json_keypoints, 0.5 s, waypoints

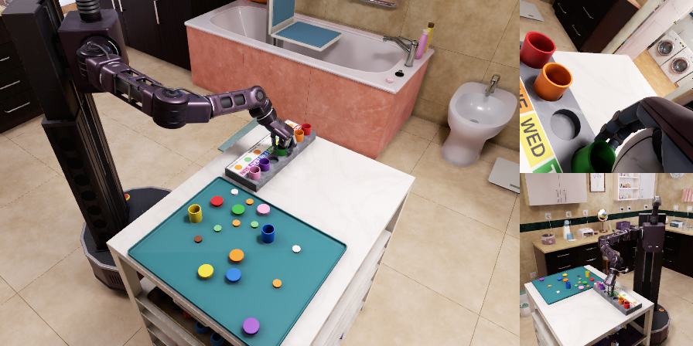R 604 -306 58, 0 -2 -100, 93 -37 1, 28, tips 13 16 105, 20 57 105, 5 56 105, -8 36 47, -18 35 43. Base. Camera 365 -1249 823, 13 73 -67, 99 -16 1
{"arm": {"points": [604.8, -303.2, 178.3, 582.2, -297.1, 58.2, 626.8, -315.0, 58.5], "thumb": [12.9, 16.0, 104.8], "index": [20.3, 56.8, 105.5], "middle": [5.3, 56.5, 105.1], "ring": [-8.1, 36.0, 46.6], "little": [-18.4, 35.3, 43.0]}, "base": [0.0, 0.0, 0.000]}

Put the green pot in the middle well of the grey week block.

{"arm": {"points": [604.2, -303.7, 190.7, 573.8, -294.6, 70.5, 633.8, -318.6, 70.9], "thumb": [12.9, 5.4, 104.7], "index": [20.1, 69.1, 105.5], "middle": [5.4, 68.4, 105.2], "ring": [-8.2, 35.5, 47.9], "little": [-17.8, 34.4, 44.0]}}
